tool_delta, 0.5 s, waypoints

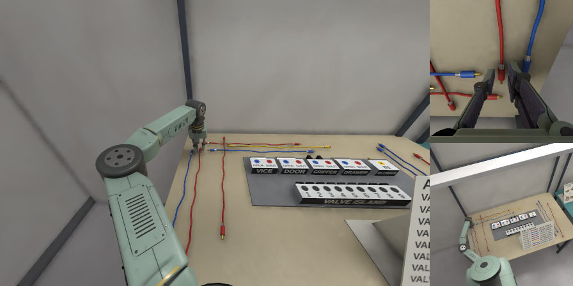R -81 478 646, 0 98 21, -100 0 0, 23. Base. Camera 516, 0 57 82, 100 0 0

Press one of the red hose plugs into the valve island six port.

R502501512500500501500
